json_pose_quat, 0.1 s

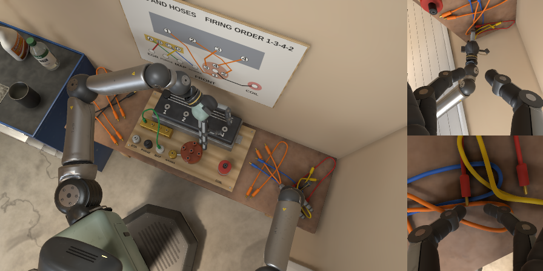R 737 -129 29, 27 1 -96, 15 -99 3, 23, tips 0 -21 145, 23 103 129, 0 19 147, -23 102 129. L 595 207 326, 33 -69 -64, 94 18 29, 26, tips 0 23 145, 23 -100 131, 0 -21 147, -23 -101 131. Base. Camera 359 -40 1309, 15 25 -96, 85 -53 0
{"right": {"position": [0.737, -0.129, 0.029], "rotation": [0.003, 0.988, 0.075, 0.137], "gripper": 0.023, "thumb": [0.000, -0.021, 0.145], "index": [0.023, 0.103, 0.129], "middle": [0.000, 0.019, 0.147], "ring": [-0.023, 0.102, 0.129]}, "left": {"position": [0.595, 0.207, 0.326], "rotation": [0.394, 0.624, 0.657, -0.152], "gripper": 0.026, "thumb": [0.000, 0.023, 0.145], "index": [0.023, -0.100, 0.131], "middle": [0.000, -0.021, 0.147], "ring": [-0.023, -0.101, 0.131]}, "base": [0.000, 0.000, 0.000]}

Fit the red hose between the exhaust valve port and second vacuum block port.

{"right": {"position": [0.738, -0.134, 0.020], "index": [0.023, 0.102, 0.129], "ring": [-0.023, 0.102, 0.130]}, "left": {"gripper": 0.025, "index": [0.023, -0.103, 0.129], "ring": [-0.023, -0.103, 0.128]}}
